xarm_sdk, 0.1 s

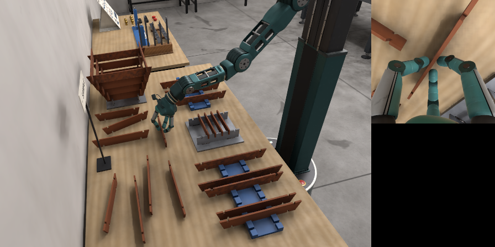R 709 86 38, 24 0 -97, -97 0 -24, 19, tips 0 -17 152, 15 8 153, -16 9 152. Base. Camera 816 1095 851, -17 -77 -62, -97 25 -5
arm.set_servo_cartesian([709.1, 86.4, 37.7, -166.0, -0.1, -90.2])
arm.set_gripper_position(107)
arm.move_thumb(0.0, -17.4, 152.4)
arm.move_index(14.7, 8.5, 152.8)
arm.move_middle(-15.8, 9.1, 152.2)
base.move(0.0, 0.0, 0.0)

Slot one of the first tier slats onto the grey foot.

arm.set_servo_cartesian([709.2, 86.6, 37.2, -165.9, -0.1, -90.2])
arm.set_gripper_position(58)
arm.move_thumb(0.0, -12.6, 152.3)
arm.move_index(9.8, 5.5, 151.8)
arm.move_middle(-11.9, 7.2, 152.2)
